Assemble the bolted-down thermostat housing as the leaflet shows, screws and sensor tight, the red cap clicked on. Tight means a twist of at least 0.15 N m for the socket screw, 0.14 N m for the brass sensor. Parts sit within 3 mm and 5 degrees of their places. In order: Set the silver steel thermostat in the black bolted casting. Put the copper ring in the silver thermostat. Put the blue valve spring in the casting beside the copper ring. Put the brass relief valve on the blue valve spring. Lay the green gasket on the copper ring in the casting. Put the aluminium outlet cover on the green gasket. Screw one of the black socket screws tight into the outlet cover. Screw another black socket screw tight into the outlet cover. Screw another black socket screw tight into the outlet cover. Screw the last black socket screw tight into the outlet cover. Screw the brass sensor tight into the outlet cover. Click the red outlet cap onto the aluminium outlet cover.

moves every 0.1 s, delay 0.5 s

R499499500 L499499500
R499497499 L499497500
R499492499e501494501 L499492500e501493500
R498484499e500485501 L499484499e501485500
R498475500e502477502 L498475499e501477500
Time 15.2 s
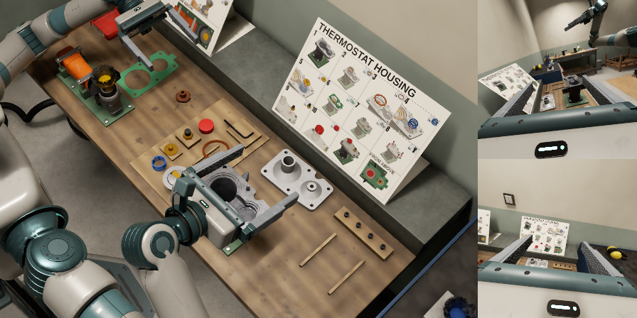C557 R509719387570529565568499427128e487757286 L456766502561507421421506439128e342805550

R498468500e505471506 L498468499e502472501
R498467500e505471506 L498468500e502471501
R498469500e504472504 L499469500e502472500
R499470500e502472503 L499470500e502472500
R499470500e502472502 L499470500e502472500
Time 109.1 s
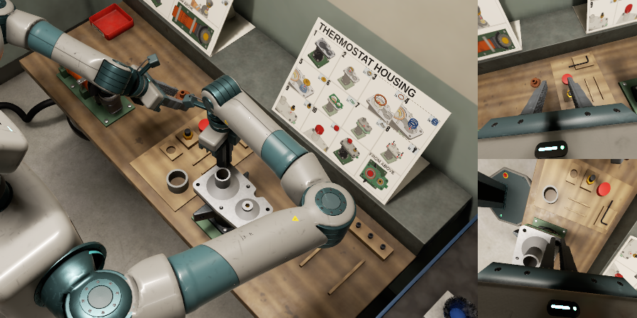C557 R487802443500600501573500568012e535737372 L457812501552578536558499418054e346747512

R501499496499576500500
R500499496499576500500
R500499496499576500500
R500499496499575500500
R500498497499575500500
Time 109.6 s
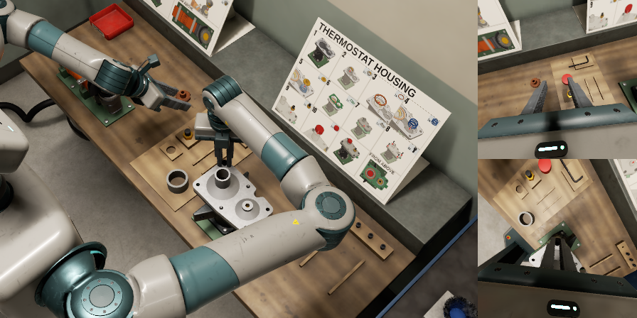C557 R488802443500600501596500472012e535740372 L457812501552578536558499418054e346748513

R500498497499567500500
R500498497499546500500
hold
hold
R500498497500503500500
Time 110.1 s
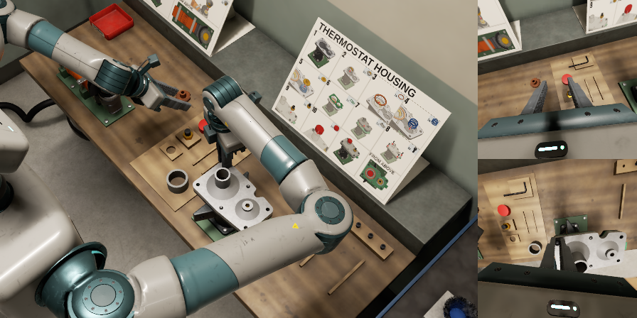C557 R488802443500600501524501403012e534744372 L457812501552578536558499418054e346747513

hold
hold
hold
R499498497500476500510e503481502
R499498497500453500506
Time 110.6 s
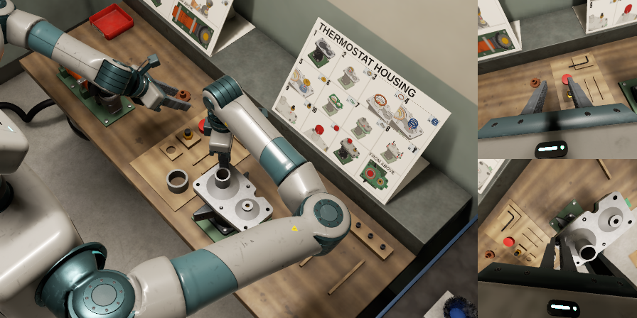C557 R488802443500600500484500401012e534746372 L457812501552578536558499418054e346747513

R499498498500434500500
R500499498500427500500
R500500499500425500500e501487502
R501499499500424500500
R500499499500424500500
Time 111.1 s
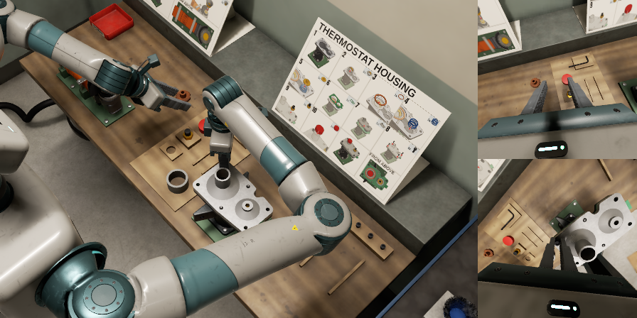C557 R488802443500600500502500400018e534742372 L457812501552578536558499418054e346748513

R500499498500424500500
R500499498500424501500
R500499498500424501500
R500499499500425501500
R500499499501425500500
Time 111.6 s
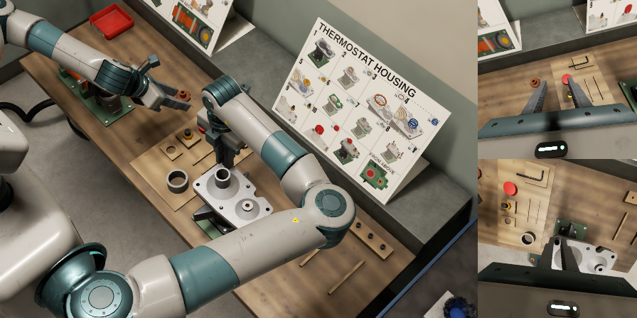C557 R488802443501600500580499440018e535738372 L457812501552578536558499418054e346748513

R500499499501424500500
R500499498500424500500
R500499498500424500500
R500499498500424500500
R500499499500424500500e500494501
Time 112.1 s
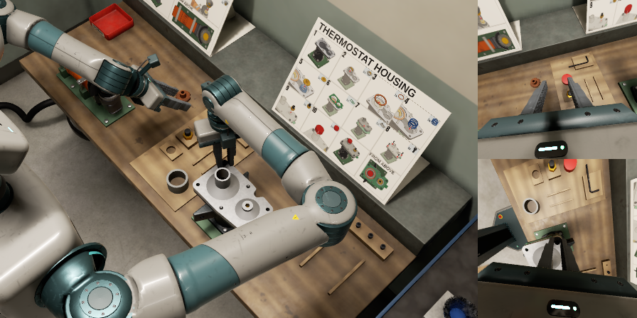C557 R488802443500600500588500548018e535735372 L457812501552578536558499418054e346748513

R500499498500424500500
R500499498500424500500
R500499499500424500500
R500499499500425500500
R500499499500425500500
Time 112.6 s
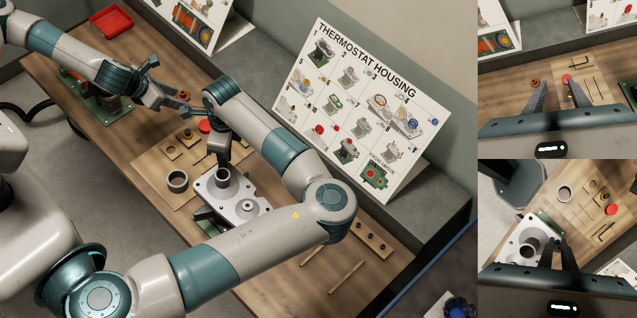C557 R488802443501600500513500599018e536733372 L457812501552578536558499418054e346748513

R500499498500424500500
R500499498500424500500e500493501
R500499498500426500500
R500499499500443500500
R499499499500467500482
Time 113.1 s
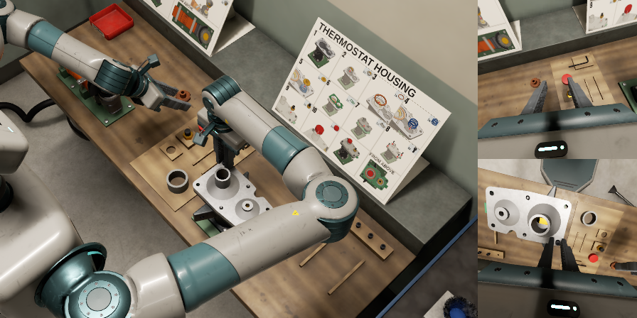C557 R488802443500600500415500553018e536730373 L457812501552578536558499418054e346747513

R500499499500503500500
R500499498500536500500
R500499498500559500500
R500499498500571500500
R500499498500575500500
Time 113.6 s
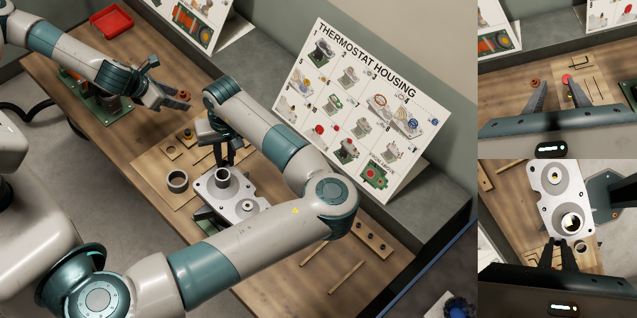C557 R488802443500600500404500472018e536728373 L457812501552578536558499418054e346748513

R501499498500576500500
R501499498500576500500
R501499498500576500500
R501499498500576500500e499503501
R501499498500576500500
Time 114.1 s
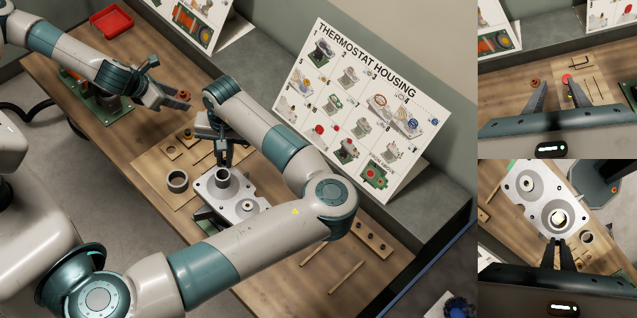C557 R487802443500600500404500527012e536729373 L457812501552578536558499418054e346747513

R501499498500576500500
R501499498499576500500
R501499498499576500500
R501499497499576500500
R501499497500575499500
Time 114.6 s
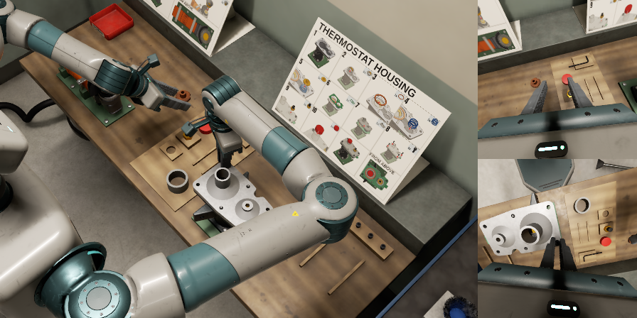C557 R487802443500600500484500599012e536732372 L457812501552578536558499418054e346747513

R501499497500575499500
R501499497499576500500
R501499497499576500500
R501499497499576500500
R501499496499576500500e498505502
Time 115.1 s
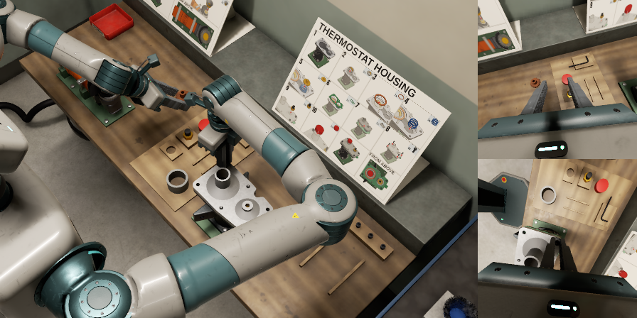C557 R487802443500600501577500564012e536734372 L457812501552578536558499418054e346747513

R500499496499576500500
R500499497499576500500
R500499497499576500500
R500499497499576500500
R500499497499575499500
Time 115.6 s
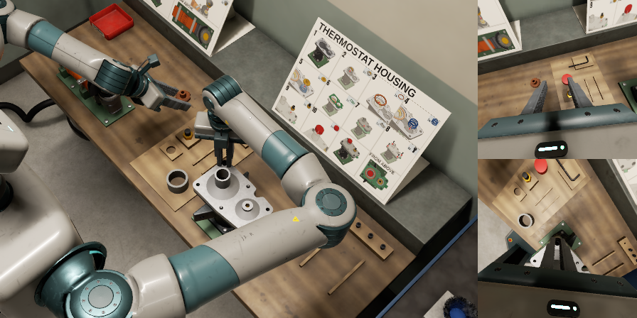C557 R488802443500600501597500476012e535737372 L457812501552578536558499418054e346747513

R500499497499561499500
R500499497500539500510
R500499497500504500506
R500499498500470500500
R500499498500444500500
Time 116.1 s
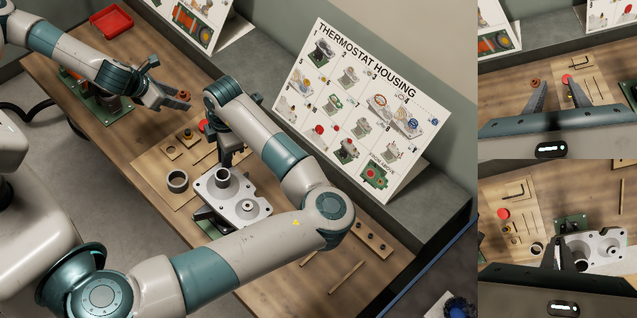C557 R488802443500600501518501402012e535740372 L457812501552578536558499418054e346747513

R499499499500431500500
R499499499500426500500
R500499499500425500500
R500499499500424500500e502489500
R500499498500424500500
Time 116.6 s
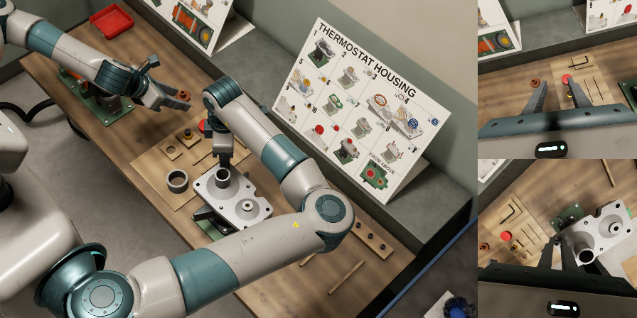C557 R488802443500600500505500400018e535741372 L457811501552578536558499418054e346747513

R500499498500424500500
R500499498500424501500
R500499499500424501500
R500499499500424501500
R500499499501424500500
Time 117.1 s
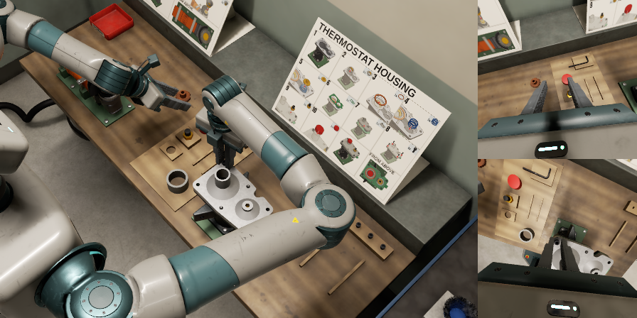C557 R488802443501600500587499451018e535738372 L457812501552578536558499418054e346747512

R500499498501424500500
R500499498501424500500
R500498498500425500500
R500499499500425500500
R500499499500424500500e500493501
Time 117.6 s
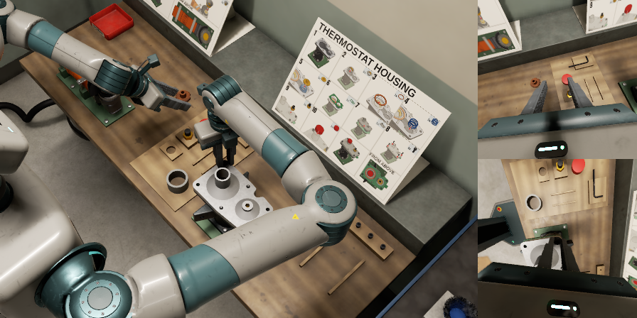C557 R488802443500600500587500550018e535735372 L457812501552578536558499418054e346747513

R500499499500424500500
R500499498500424500500
R500499498500424500500
R500499498500424500500
R500499499500424500500
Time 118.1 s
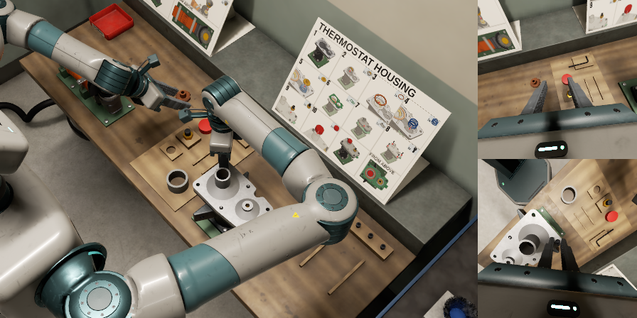C557 R488802443501600500491500600018e536732372 L457812501552578536558499418054e346747513

R500499499500424500500
R500499499500424500500
R500499498500435500500
R500499498500457500500
R499499498500478500500
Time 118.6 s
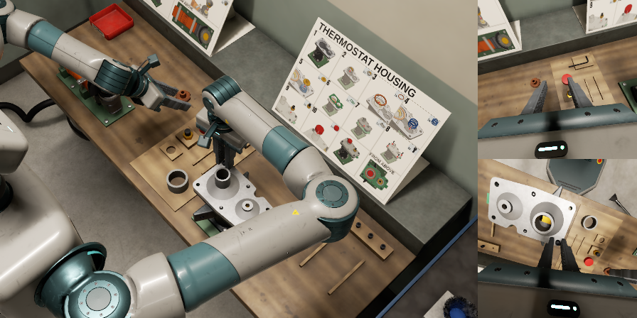C557 R488802443500600500414500551018e536730372 L457812501552578536558499418054e346747512

hold
hold
hold
R500499499500523500482
R500499499500546500500e500501500
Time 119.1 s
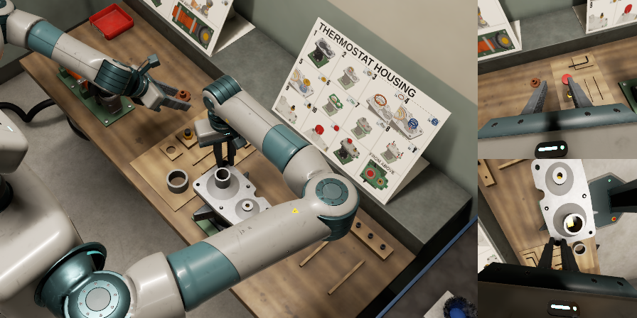C557 R488802443500600500406500466018e536729373 L457812501552578536558499418054e346747512

R500499499500565500500
R500499499500573500500
R501499499500575500500
R501499499500576499500
R501499499500576499500
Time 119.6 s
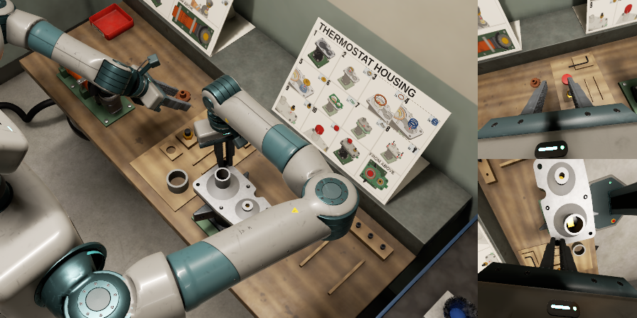C557 R488802443500600500402500482012e536729373 L457812501552578536558499418054e346747512

R501499498500576499500
R501499498500576499500
R501499498500576499500e500503500
R502499498500576500500
R502499498500576500500
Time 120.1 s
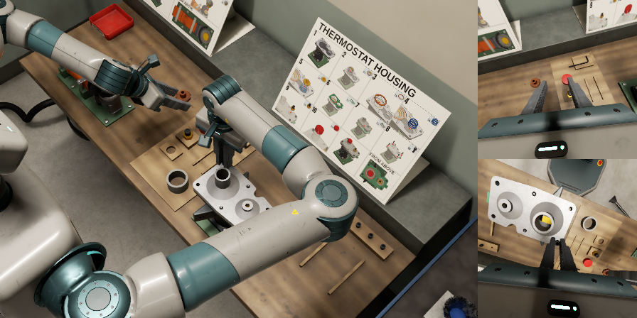C557 R487802443500600500425500566012e536730373 L457812501552578536558499418054e346747512

R502499497500576499500
R502499497500576499500
R502499497500576499500
R501499497500576499500
R501499497499576500500
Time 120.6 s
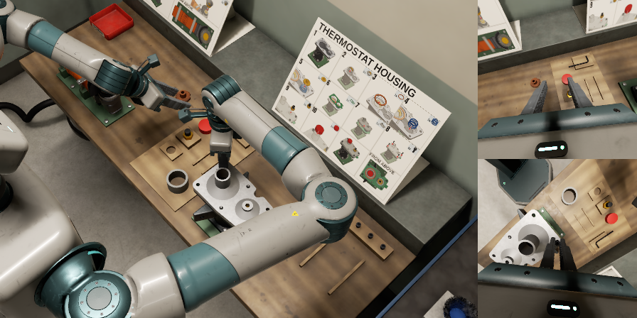C557 R487802443500600500519500598012e536732373 L457812501552578536558499418054e346747513

R501499496499576500500
R501499496499576500500
R501499496499576500500e499506500
R500499496499576500500e499506500
R500499496499576500500e499506500
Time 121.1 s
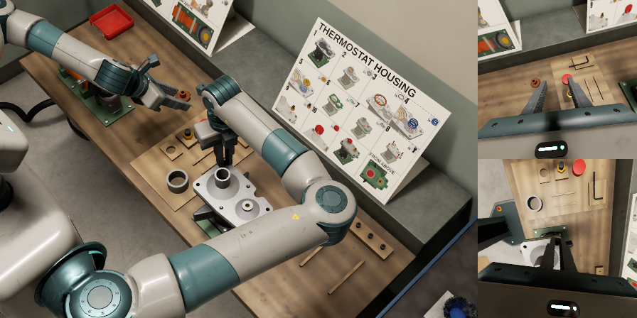C557 R487802443500600501594500533012e536735372 L457812501552578536558499418054e346748513

R500499496499575500500
R500499497499575500500
R500499497499574500500
R500499497499557500500
R500499497499533500510
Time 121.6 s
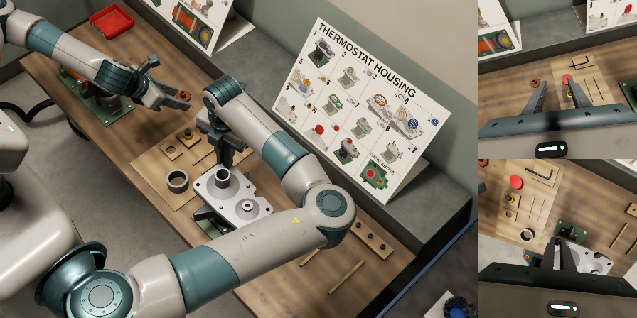C557 R488802443500600501576501435012e535738372 L457812501552578536558499418054e346747513

R500499497499497500506
R500499497500464500500
R500499497500441500500
R499499497500429500500
R500498499500425500500
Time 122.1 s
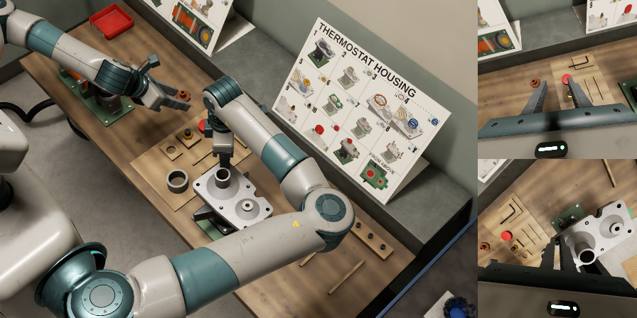C557 R488802443500600501492501400012e535741372 L457812501552578536558499418054e346747513

R500499499500424500500
R500499499500424500500e502489500
R500499498500424500500
R500499498501424500500
R500499499501424500500
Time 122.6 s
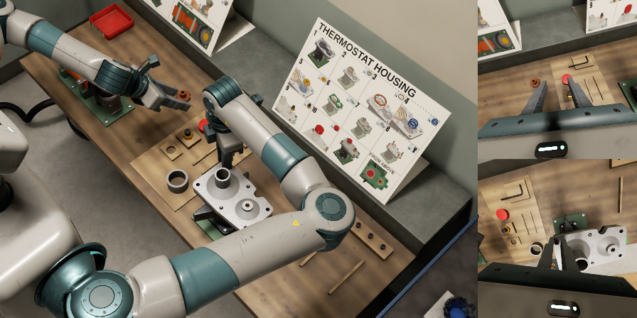C557 R488802443500600500554500416018e535739372 L457811501552578536558499418054e346747512

R500499499500424501500
R500499499500424500500
R500499499500424500500
R500499498500424500500
R500499498500425500500
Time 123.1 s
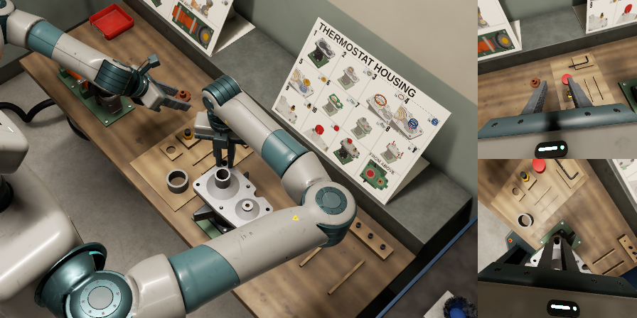C557 R488802443501600500600499494018e535736372 L457812501552578536558499418054e346748512

R500499498500425500500
R500499498500424501500
R500499498500424501500e500493501
R500499499500424500500
R500499499500424500500
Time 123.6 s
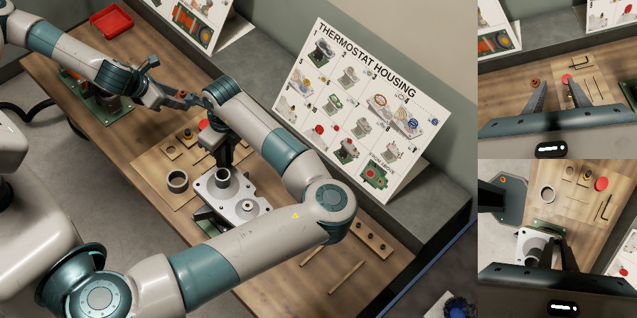C557 R488802443501600500547500589018e536733372 L457812501552578536558499418054e346747513

R499499499500424500500
R500499498500424500500
R500499498500424500500
R500499498500424500500
R500499499500425500500
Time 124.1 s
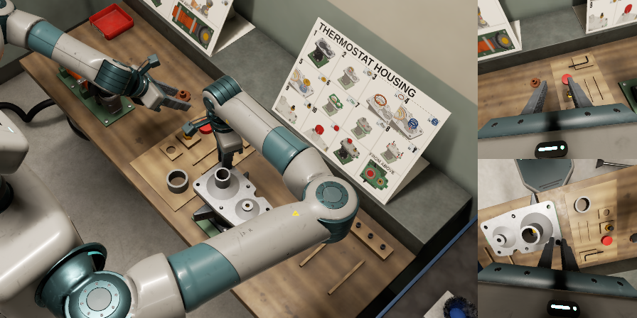C557 R488802443500600500457500590018e536731372 L457812501552578536558499418054e346748513

R500499499500439500500
R500499499500461500482
R500499498500496500500e500499500
R499499498501531500500e500499500
R500499499501558500500
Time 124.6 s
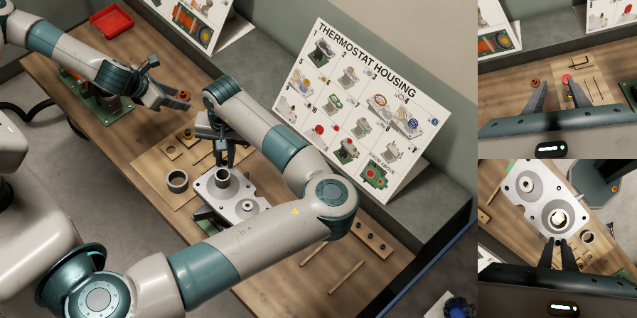C557 R488802443501600500400501508018e536729373 L457812501552578536558499418054e346748513

R500499499500571500500
R500499499500576500500
R501499499500577500500
R501499499500578500500
R501499498500578500500
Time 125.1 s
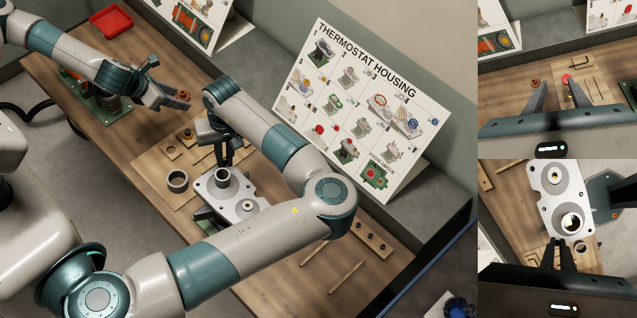C557 R488802443500600500401500485012e536729373 L457812501552578536558499418054e346747512

R501499498500578500500
R501499498500578499500
R502499498500578499500
R502499498500578499500e499504501
R502499497500578500500
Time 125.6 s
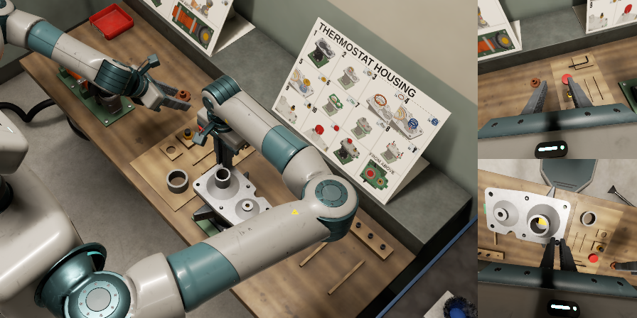C557 R487802443500600500445500584012e536731373 L457812501552578536558499418054e346748513

R502499497500578500500
R501499497500578500500
R501499497499578500500
R501499497499578500500
R501499497499578500500
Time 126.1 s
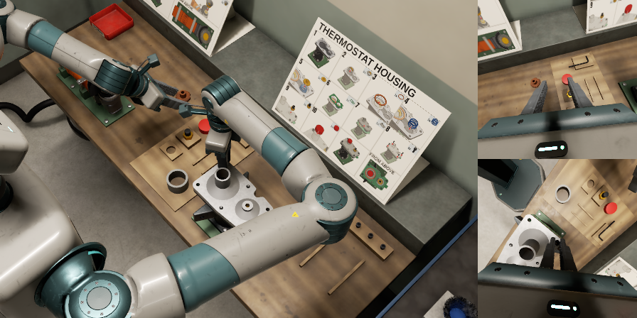C557 R487802443500600500537500593012e536733372 L457811501552578536558499418054e346748513

R501499496499577500500e498505502
R501499496499561500500
R500499496499538500500
hold
hold
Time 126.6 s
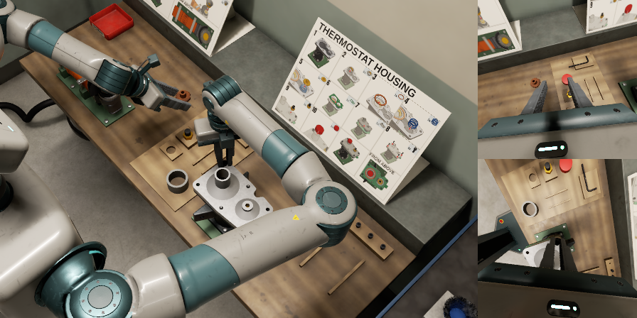C557 R487802443500600501600500502012e535736372 L457812501552578536558499418054e346747513

hold
hold
R500499496499521500500
R500499496499543500500
R500499496499561500500
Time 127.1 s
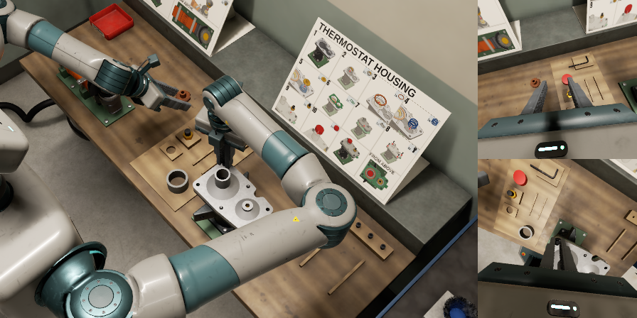C557 R488802443500600501587500450012e535737372 L457812501552578536558499418054e346747513

R500499496499565500500
R500499497499549500500
R500498497499529500500
hold
hold
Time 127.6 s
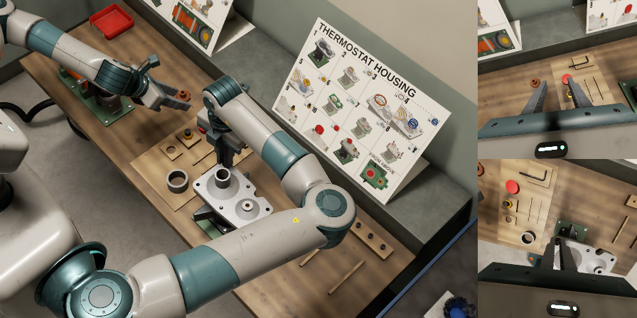C557 R488802443500600501571500429012e535738372 L457812501552578536558499418054e346747513

hold
hold
R501499497500522499500
R501499497500541499500
R500499497500541499500
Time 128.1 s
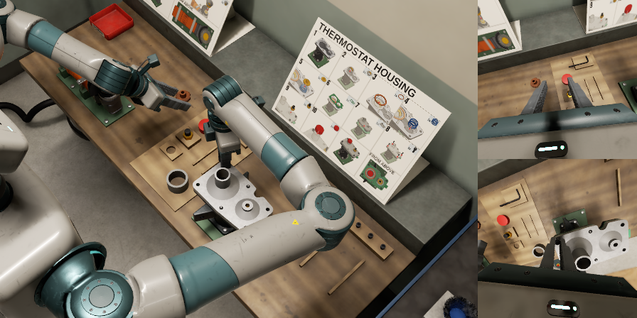C557 R487802443500600500525500403012e535740372 L457812501552578536558499418054e346747512

R500499497500527500500
R500499497
hold
hold
hold
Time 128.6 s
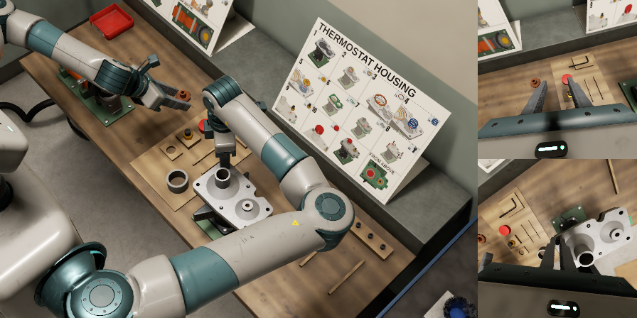C557 R488802443500600501501501400012e535740372 L457812501552578536558499418054e346747513

R500499497499522500500
R500499497499541500500
R500499497499541500500
R500499497500527500500
hold
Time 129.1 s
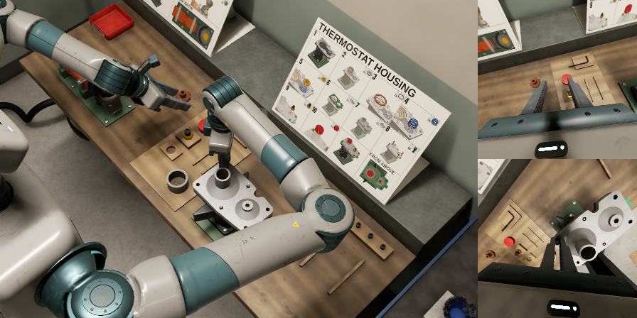C557 R488802443500600501484501401012e535741372 L457812501552578536558499418054e346747513

hold
hold
hold
R499499498499477500510
R499499498499454500506e501491502
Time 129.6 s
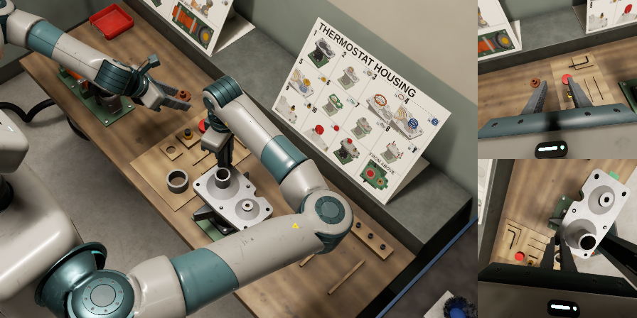C557 R488802443500600501448501414012e534743372 L457812501552578536558499418054e346747513

R499499498500434500500
R500499498500427500500
R500499498500425500500
R501499499500424500500
R500499499500424500500
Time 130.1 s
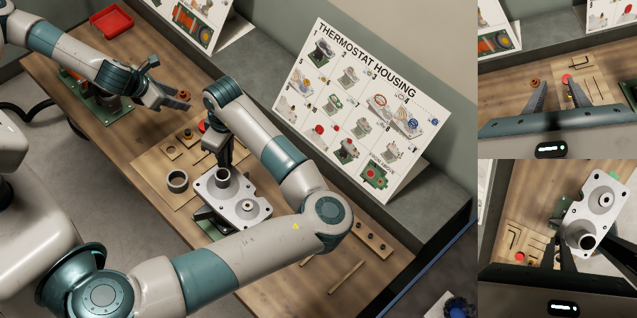C557 R488802443500600500463500407022e534742372 L457812501552578536558499418054e346747513

R500499499500424500500
R499499499501424501500
R500499498501424501500
R500499498500424501500
R500499498500424500500e500490502
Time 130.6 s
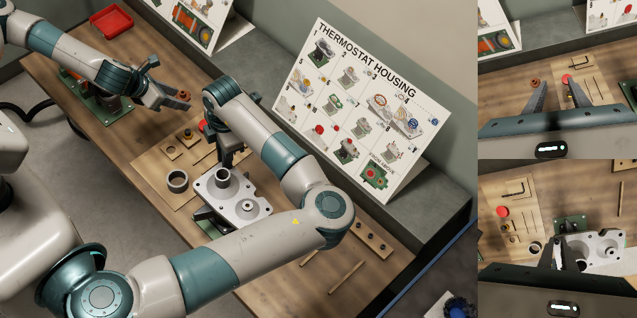C557 R488802443501600500550499414018e535739372 L457812501552578536558499418054e346748513

R500499499500424500500
R500499499501424500500
R500499499500425500500
R500499498500425500500
R500499498500424500500
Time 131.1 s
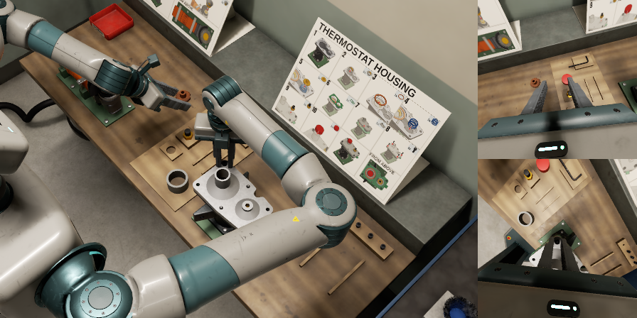C557 R488802443500600500600500500018e535736372 L457812501552578536558499418054e346748513

R500499498500424501500
R500499498500424501500
R500499499500424500500
R500499499500424500500
R500499499500424500500
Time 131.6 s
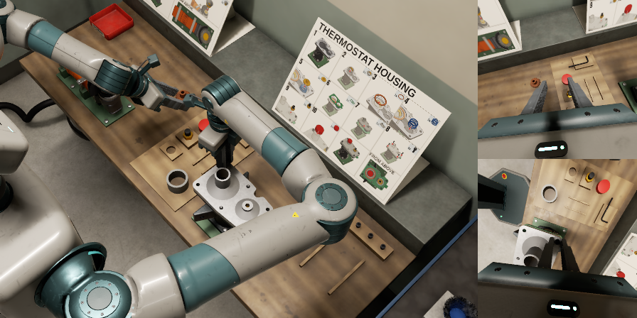C557 R488802443501600500542500591018e536733373 L457812501552578536558499418054e346747513

R500499499500424500500e500494501
R500499498500424500500
R500499498500426500500
R500499498500443500500
R500499499500467500482
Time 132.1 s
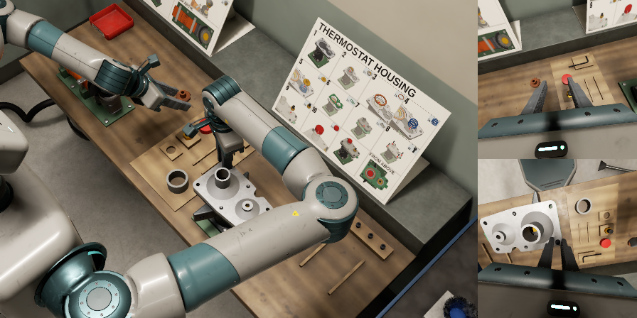C557 R488802443500600500451500587018e536731373 L457812501552578536558499418054e346747512

R500499499500504500500
R501499499500538500500
R501499498500561500500
R501499498500573500500e501503498
R501499498500577500500
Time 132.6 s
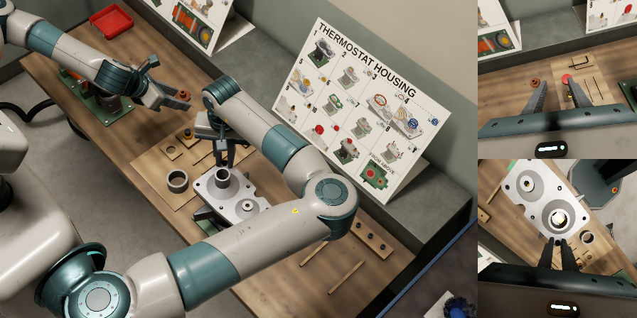C557 R488802443500600500401500511016e536729373 L457812501552578536558499418054e346747513

R501499498500578499500
R501500498500578499500
R501500498500579499500
R500500497500579500500
R500500497500579500500
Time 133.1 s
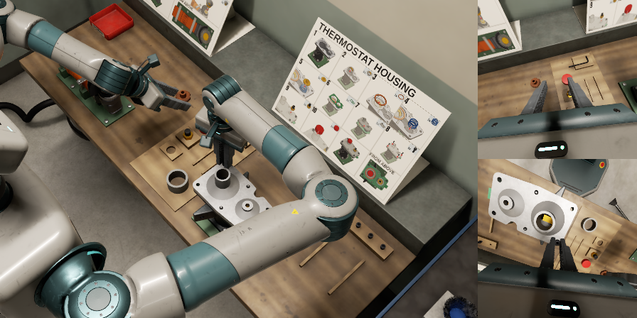C557 R487802443500600500430500571011e536730373 L457811501552578536558499418054e346747512

R500500497500578500500
R500500498500578500500
R500500498500578500500e499505501
R500500498500578500500
R500500498500578500500
